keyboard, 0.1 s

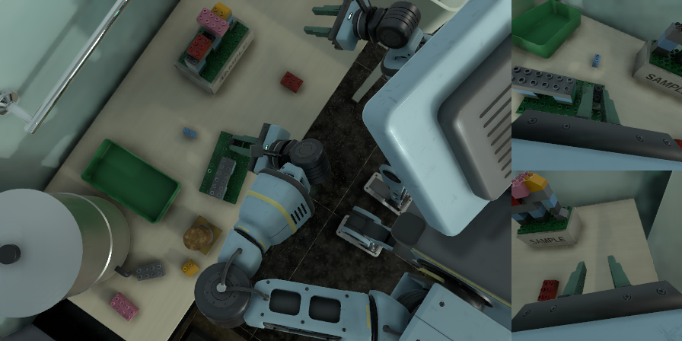R 127 934 439, -74 58 33, 40 0 92, 41. L -52 955 151, -74 61 28, 35 0 94, 15. Base. Camera 1014, -1 100 9, 100 1 0

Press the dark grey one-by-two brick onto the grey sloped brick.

L> f3 w1 x15
